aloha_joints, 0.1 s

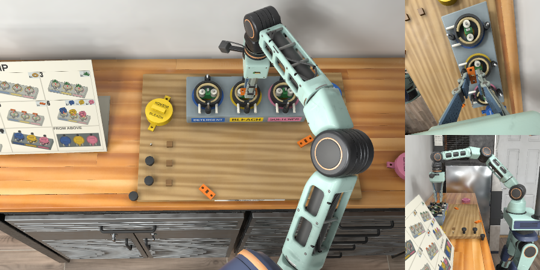R joints 28 41 55 73 -33 83 -65, 590 36 143, -1 0 -100, 100 -1 -1, 19. Torso joints 441. Base. Camera -56 188 1239, 42 -1 -91, -1 -100 1
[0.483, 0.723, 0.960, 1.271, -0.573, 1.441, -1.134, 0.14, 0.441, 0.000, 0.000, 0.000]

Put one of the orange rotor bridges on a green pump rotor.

[0.442, 0.767, 0.935, 1.211, -0.598, 1.441, -1.140, 0.07, 0.441, 0.000, 0.000, 0.000]
